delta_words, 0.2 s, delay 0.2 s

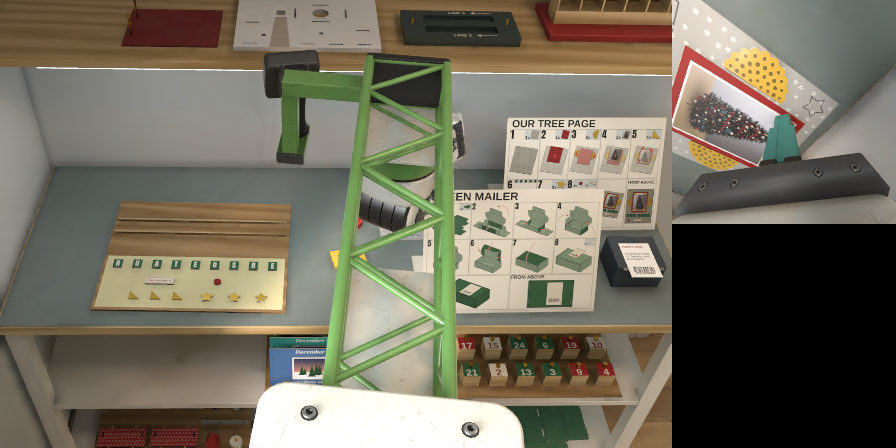R 213 1403 1659, 0 100 0, -75 0 66, 0. Base. Camera 2225, 2 69 72, 100 -3 0

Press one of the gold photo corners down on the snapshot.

R left 4 up 21 near 6 tipaway 0 open 31
